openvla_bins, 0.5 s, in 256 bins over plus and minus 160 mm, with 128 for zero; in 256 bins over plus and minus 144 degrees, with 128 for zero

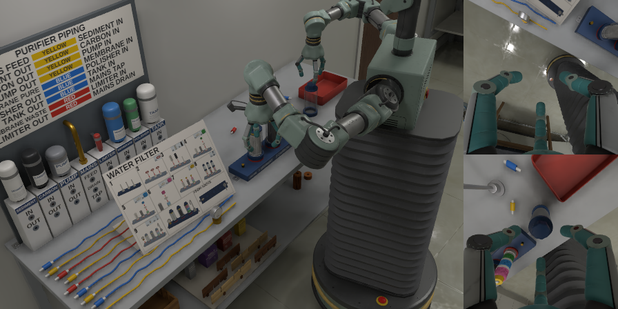R 346 -341 2103, 6 80 60, 91 20 -36, 73, tips 0 -45 146, 38 22 146, -39 22 147. L 90 -41 1525, 6 79 61, -23 -58 78, 69, tips 0 43 147, 37 -21 147, -37 -21 147. Base. Camera 2017, -6 -79 -60

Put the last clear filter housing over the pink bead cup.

128 141 139 128 128 128 132 128 128 128 128 128 128 128 128 128 128 128 128 128 128 128 125 128 128 128 128 128 128 128 128 128 128 128 128
